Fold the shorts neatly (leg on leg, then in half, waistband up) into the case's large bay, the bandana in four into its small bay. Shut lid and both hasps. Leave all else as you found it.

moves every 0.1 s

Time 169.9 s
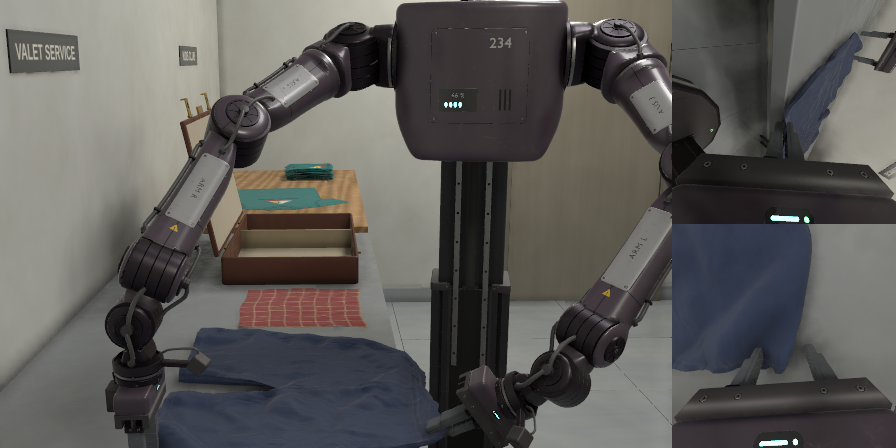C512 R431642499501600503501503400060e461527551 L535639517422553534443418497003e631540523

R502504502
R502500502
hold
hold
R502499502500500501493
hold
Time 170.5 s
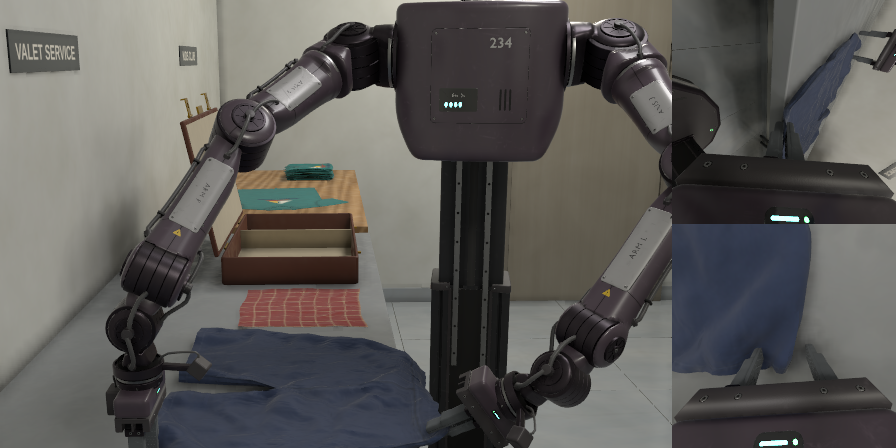C512 R431643499500600503501503400061e463529551 L535639517422553534443418497003e631540523

hold
hold
R501499502499500500493
hold
hold
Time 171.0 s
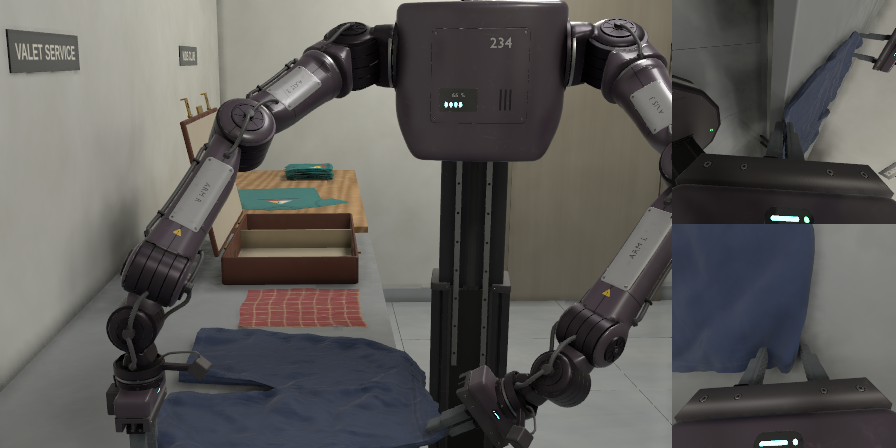C512 R431643499500600503501503400047e463528551 L535639517422553534443418497003e631540523

R502499502500500500492
hold
hold
hold
R502499502499500500492
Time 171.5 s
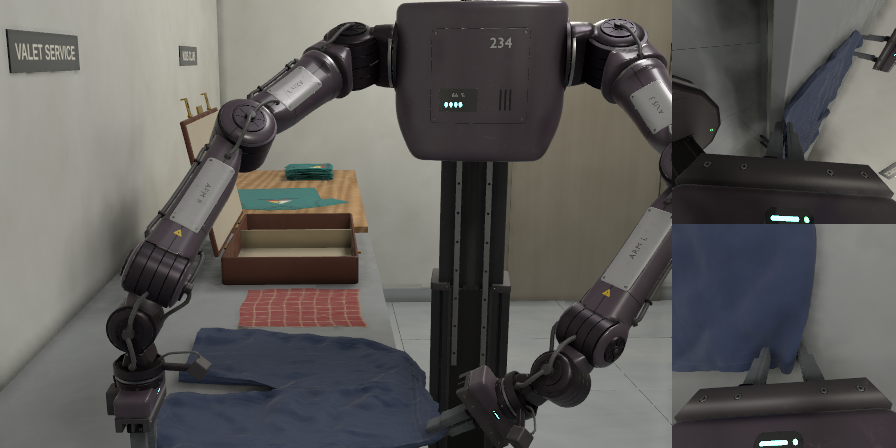C512 R431643498500600503501503400033e464529550 L535639517422553534443418497003e631540523

hold
hold
hold
R502499502500500500493
hold
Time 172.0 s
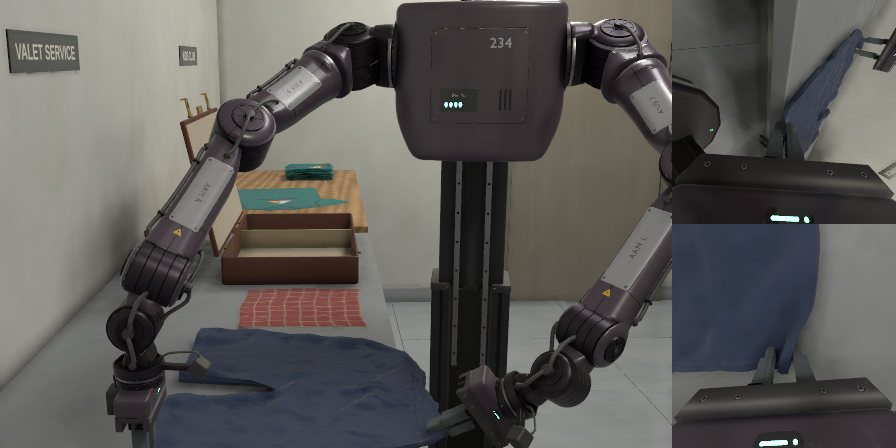C512 R431643498500600503501503400024e463529551 L535639517422553534443418497003e631540523

hold
hold
R501499502500501500493
hold
R502499502
hold
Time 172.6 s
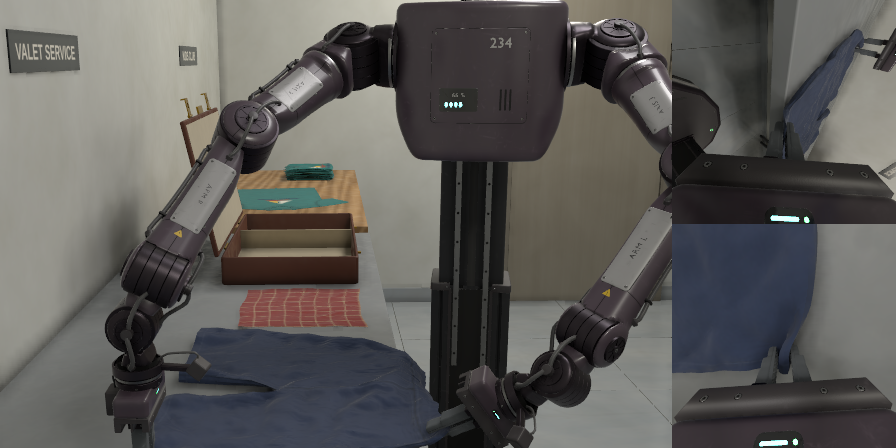C512 R431643498500600503501503400018e464529550 L535639517422553534443418497003e631540523

R502499502499500500491
R502499502499499500491
R502500503500499500494
R502499503500500500494e502501498
R502499503500500501494e501500499
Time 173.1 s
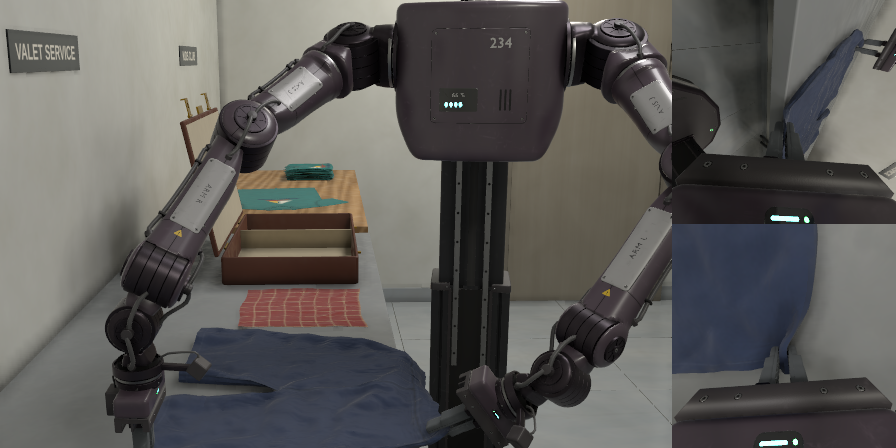C512 R431642498500600503501503400012e463529550 L535639517422553534443418497003e631540523

Re503502498
R502499502500500500495
R502499502500500500495
R502499502500500500495
hold
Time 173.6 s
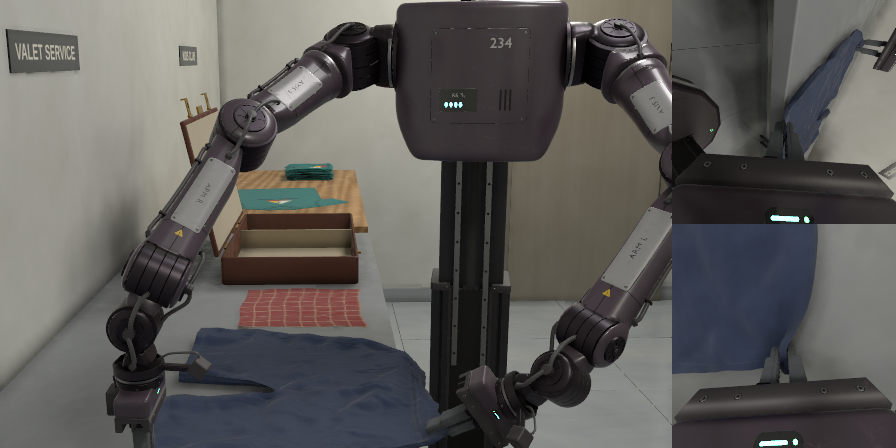C512 R431643498500600503501503400011e464529550 L535639517422553534443418497003e631540523

hold
hold
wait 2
R501496506499500500500 L501496503498501501500
R502491509 L501493505495503502500
R501486511498500500500 L501491507493504502500
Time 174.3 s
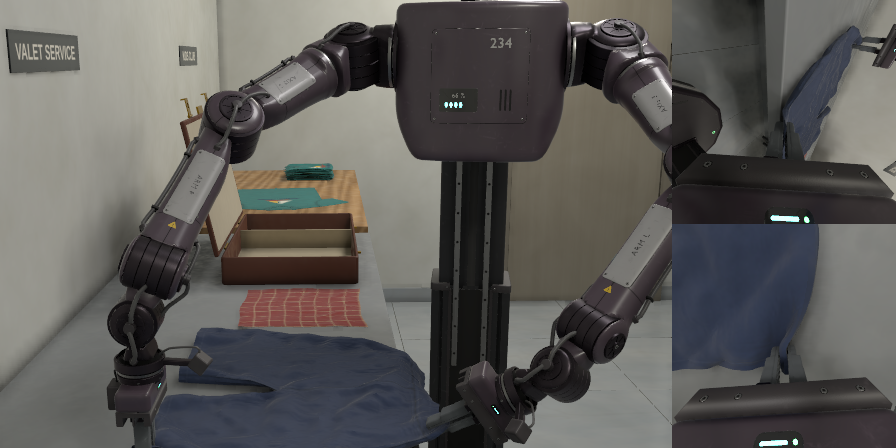C512 R431641500500600502501502400010e459525553 L535637518422554533444417503003e632539522

R501483513498500500500 L500490509492505503500
R501481515498500500500 L501488510490506504500
R502480516498500500500 L501487510489507504500
R501478517498500500500 L501486512489507504500
R501478517498500500500 L501486512489507504500
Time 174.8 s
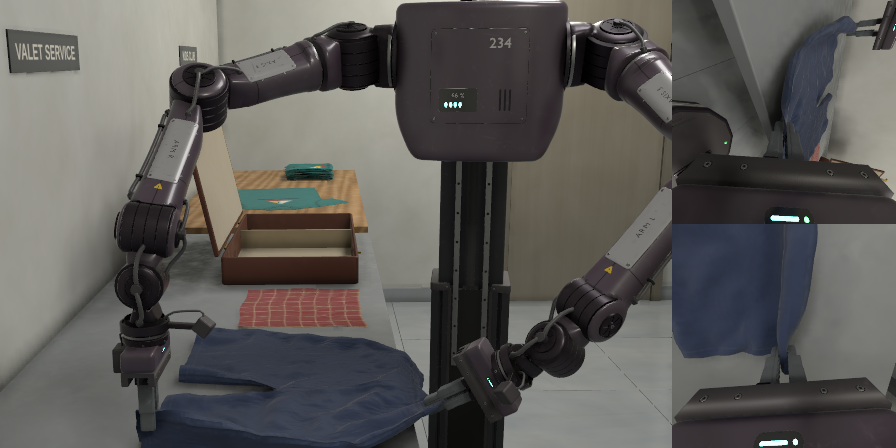C512 R431631507500600498501498400010e444514566 L535631523423555532450416523003e636533520

R501478518498500500500 L501486512488508504500
R501478519498500500500 L500485513487508505500
R501478519498500499500 L501485513488507505500e508494499
R501479518497500499500 L502487513488507504500e510496501
R501480518497500500500 L501487513488507504500e507495500
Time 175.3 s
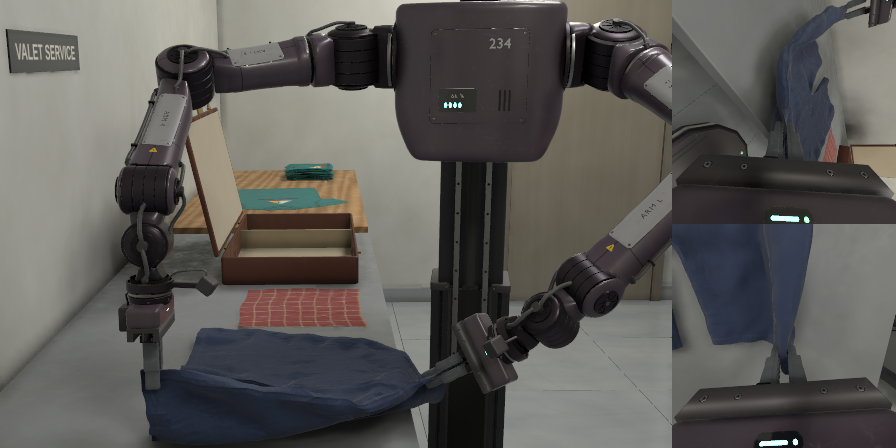C512 R431619518500600492501492400010e436507583 L535623530422556529463422551003e641529519

R501481518498500500500 L500488513489507504500e504493498
R500483518498500500500 L500489513489506503500e505496500
R500484519497500500500 L501490513489505502500e509498503
R501483520497500500500 L501490514488505501500e507497502
R501483521497500500500 L501490515487505501500
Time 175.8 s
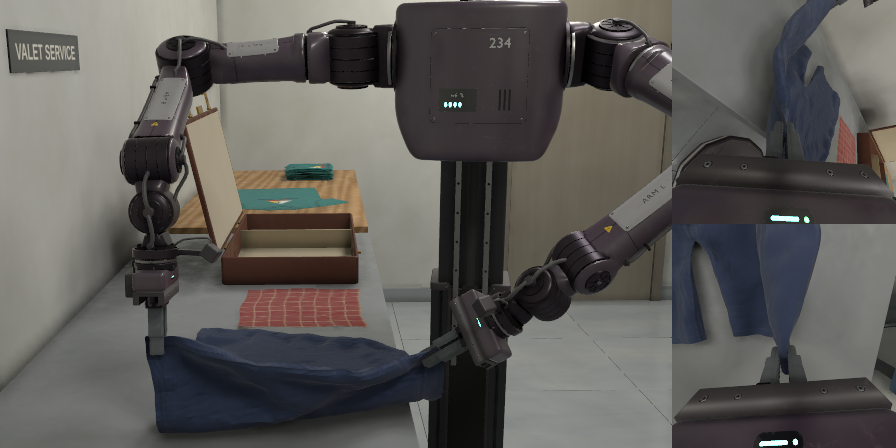C512 R431610528500599487501487401010e433502599 L534618537423559525473435571003e645526519

R501483522496500500500 L501489516487504502500e507499502
R501483523496500500500 L501489516487504502500e509503505
R501483523496500500500 L501490517487505502500
R501483523496500500500 L501490517488505502500
R500484523496500500500 L501491517488504502500
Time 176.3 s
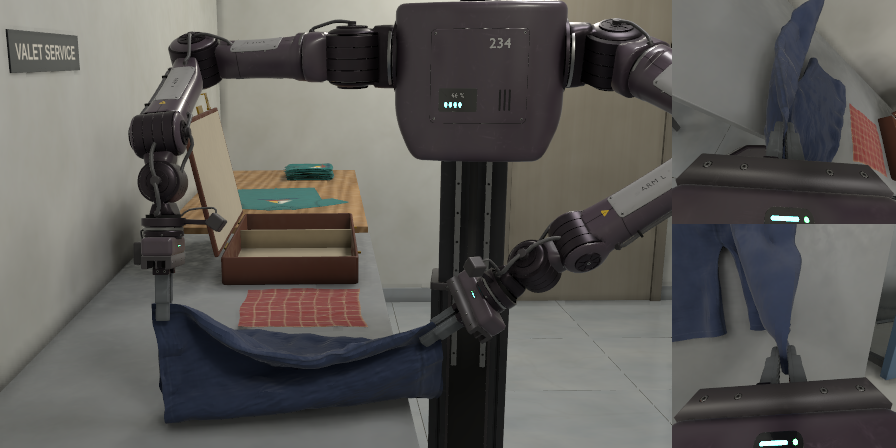C512 R431601540500598480501480402010e435500619 L534612546423561517482453586003e649526521

R500485522496500500500 L500490516488504502500e504504504
R501485522497500500500e510501530 L501491517488505501500e507508507
R501485521497500500500 L501492516488504501500
R501487520496500500500 L501492515489504502500
R501488519497500500500 L501492514490504502500
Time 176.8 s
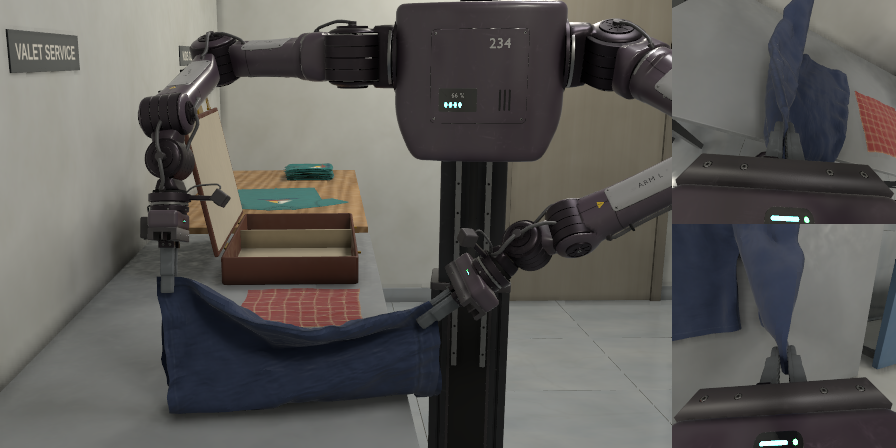C512 R430593552500596473501473404010e441500638 L534608555422562509490473596003e651529523

R501489517497500500500 L501493512491503501500
R501490514 L501494511493502501500e502507505
R501491512498500499500 L501494510494502501500e504509507
R501492510498500499500 L501496508494502501500e504507506
R501495506 Le501504503
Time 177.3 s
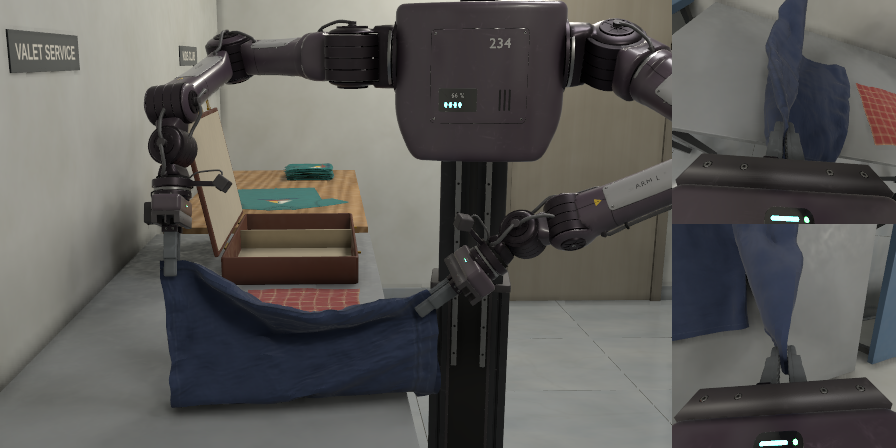C512 R430589558500595469500469405010e447499647 L534605560421562505494486599003e652532526

hold
L501499500
hold
hold
hold
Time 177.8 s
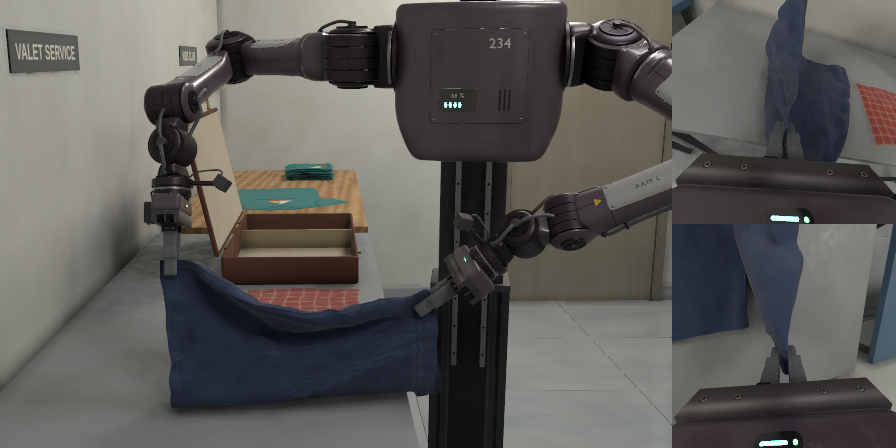C512 R430589558501595469500469405010e448499648 L534605559421562505494486599003e653532526

L502499501
hold
R501499501 L502499500
hold
L501499501
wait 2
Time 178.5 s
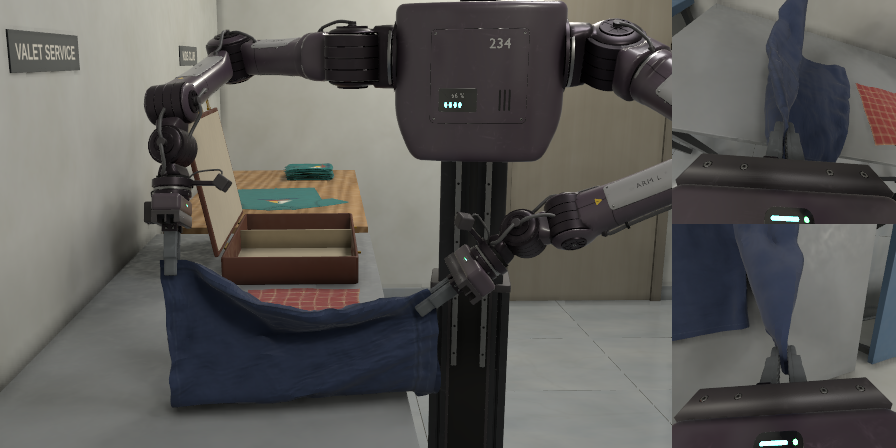C512 R430589558501595469500469405010e448499648 L534605559421562505494486599003e653532526

hold
R501499500 L501499500
R500499499 L501499499 B498500500
R500499497 L501499497 B497500500
R500499497 L500499497 B495501500
R500498496 L500500496 B494501500
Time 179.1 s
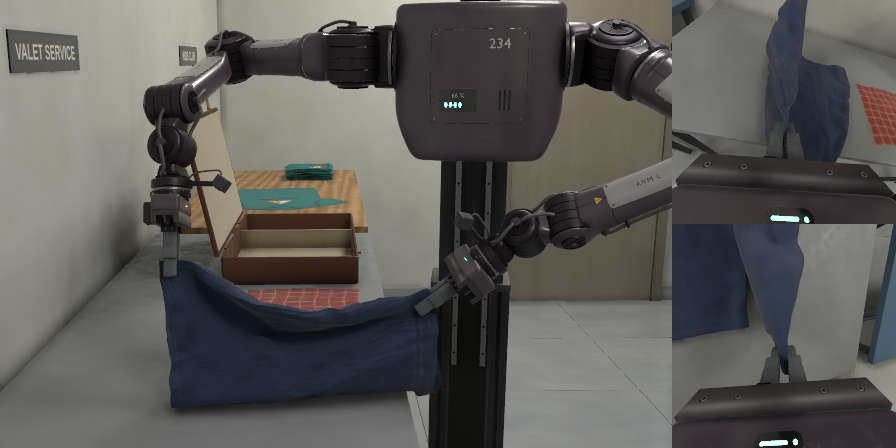C512 R430589558501595469500469405010e447499648 L534605559421561505494485599003e653531527

R500498495 L500500494 B493501500
R499499494 L500499493 B492500500
R499499492 L499499492 B491501500
R498499491 L498499492 B490501500
R498499490 L498499491 B489501500
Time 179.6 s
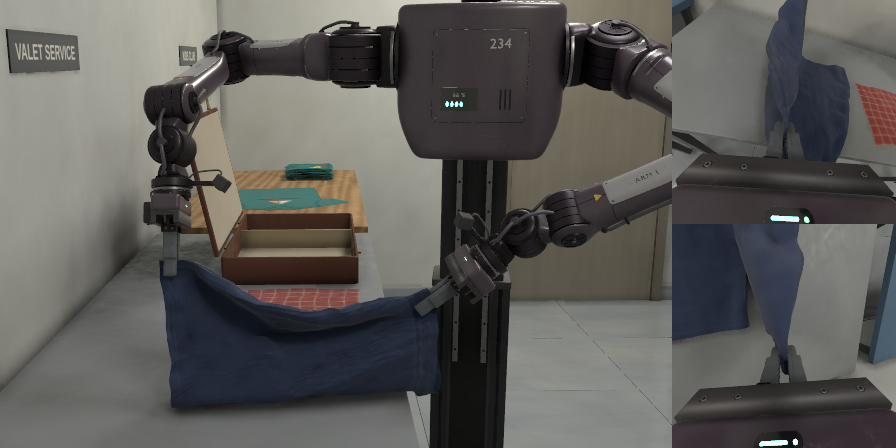C512 R430589558501595469500469405010e446499648 L534605559421561505494485599003e654530530

R499498489 L498500489 B488501500
R498498489 L498500488 B487501500
R497499488 L498499488 B487501500
R497499487 L498499487 B486502500
R497498486e494504485 L497499486 B485502500
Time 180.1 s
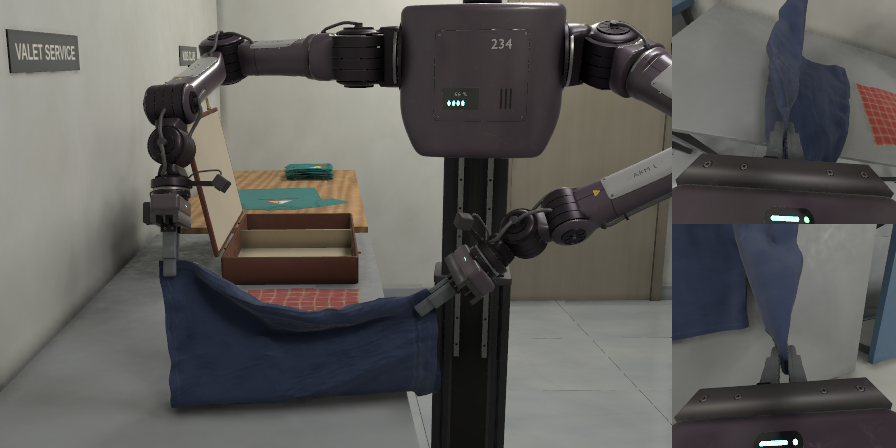C512 R430589558501595469500469405010e444499649 L534605559421561505494485599003e654528536

R498498486 L498499486 B484502500
R497498487 L498499486 B484501500
R497499486 L497499486 B484501500
R497499485 L497500485 B484502500
R497499485 L496499485 B484502500
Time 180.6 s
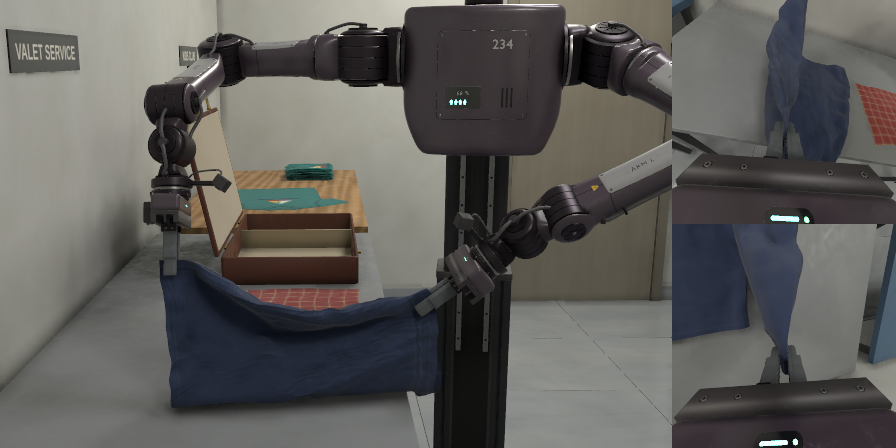C512 R430589558501595469500469405010e443500649 L534605559421562505494485599003e655527543

R498498485 L497499484 B484502500
R497498485 L498499485 B484502500
R497499486 L498500485 B484502500
R497499486 L497499487 B484501500
R497498486 L497499486 B484501500
